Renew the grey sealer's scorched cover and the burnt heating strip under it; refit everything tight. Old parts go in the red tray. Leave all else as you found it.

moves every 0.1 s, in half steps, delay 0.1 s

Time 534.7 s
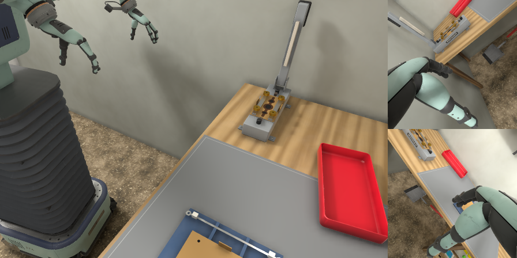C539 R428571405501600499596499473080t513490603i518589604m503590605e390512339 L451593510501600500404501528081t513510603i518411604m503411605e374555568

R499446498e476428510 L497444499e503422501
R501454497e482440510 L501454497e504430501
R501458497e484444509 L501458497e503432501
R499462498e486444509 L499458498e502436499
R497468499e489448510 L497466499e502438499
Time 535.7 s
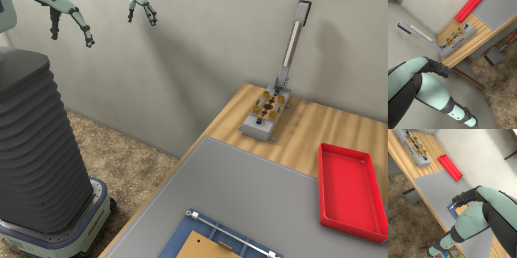C539 R428557404500600500596500473080t513490603i518589604m503590605e384489343 L451579510500600500404500528081t513510603i518411604m503411605e375528568

hold
L496496501502500499500
L498508513504502501500
L501530534508504499500e489532504
L502558556515508499500e477554506
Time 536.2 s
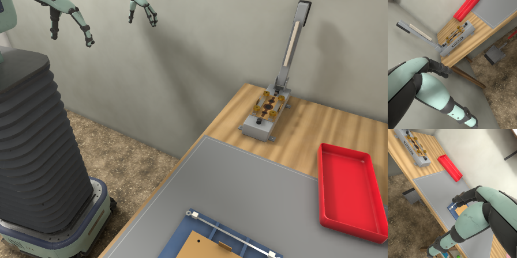C539 R428557404500600500596499473080t513490603i518589604m503590605e383489343 L451581512500600502404500529081t513510603i518411604m503411605e375529568

L494590578522512501500e467574503
L477622596528518503500e451586499
L453656606535524510500e438598491
L424686607537526517500e427612478
L401704609536518520500e418618462
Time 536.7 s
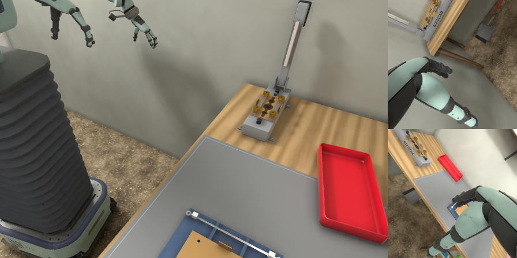C539 R428557405500600500596499473080t513490603i518589604m503590605e384489343 L445614538497597526411486542081t513510603i518411604m503411605e363550568

L387712616531494517500e414620444
L366716616528470514500e418616426
L330718592525460519500e424606410
L292714546521466527500e429596395
L265694492517478532500e436582389
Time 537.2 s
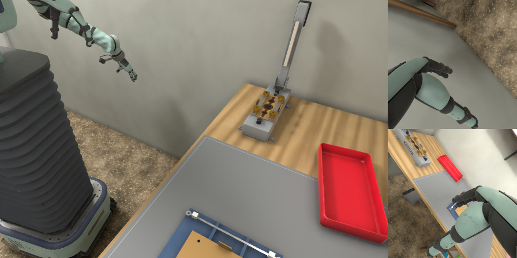C539 R428557405500600500596499473080t513490603i518589604m503590605e383489343 L407674566473585546411460521081t513510603i518411604m503411605e342581552

L262664444511488534500e444566388
L276630410503498535500e456550394
L303596395498504532500e467536408
L340566399494506527500e477524423
L384540416494506521500e484516444
